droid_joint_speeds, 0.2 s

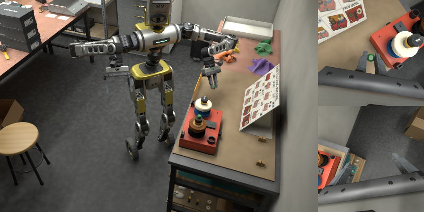R joints 145 80 -119 116 -98 86 47, 441 -399 351, 55 -15 -82, -26 -97 0, 110. L joints 75 56 -73 129 -127 88 71, 454 197 201, 57 1 -82, 2 -100 0, 20. Torso joints 469. Base. Camera 1479 -720 1232, -65 35 -67, 44 90 3

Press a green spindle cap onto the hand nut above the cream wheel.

[0.00, 0.00, 0.00, 0.00, 0.00, 0.00, 0.00, 0.00, 0.25, -0.90, 0.03, -0.48, 0.04, 0.49, 0.24, 1.00, 0.000, 0.000, 0.000, 0.00]
